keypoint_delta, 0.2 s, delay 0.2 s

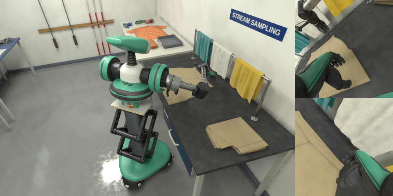R 492 954 1409, 0 100 0, 86 0 52, 60, tips 15 9 124, 21 84 125, 4 84 125, -12 85 122, -27 87 109. L 147 959 1243, -1 100 1, -95 0 -32, 60, tips 14 -9 124, 21 -84 125, 4 -84 125, -12 -85 122, -27 -87 109. Base. Camera 1830, -4 62 78, 100 7 0

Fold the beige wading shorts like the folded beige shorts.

R508520499498500502500501498t500500500i500500500m500500500r500500500l500499500 L510520474495499502507499494t500500500i500500500r500500500l500501500 B500500500
